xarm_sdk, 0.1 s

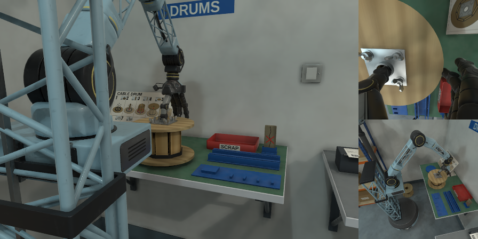R 757 31 997, -6 1 -100, 98 -17 -6, 115, tips 0 -73 176, 30 95 176, 0 65 179, -30 99 175. Base. Camera -392 -372 1231, 93 30 -20, 30 -95 -1
arm.set_servo_cartesian([757.4, 31.3, 997.3, -176.4, 0.2, 80.5])
arm.set_gripper_position(644)
arm.move_thumb(0.0, -73.3, 176.2)
arm.move_index(30.3, 95.2, 175.8)
arm.move_middle(0.0, 65.4, 178.6)
arm.move_ring(-30.3, 99.0, 175.1)
base.move(0.0, 0.0, 0.0)

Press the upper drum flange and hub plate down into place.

arm.set_servo_cartesian([756.6, 33.2, 997.3, -175.9, 0.0, 82.0])
arm.set_gripper_position(563)
arm.move_thumb(0.0, -48.8, 177.8)
arm.move_index(30.3, 95.7, 175.6)
arm.move_middle(0.0, 28.6, 175.9)
arm.move_ring(-30.3, 98.9, 175.2)
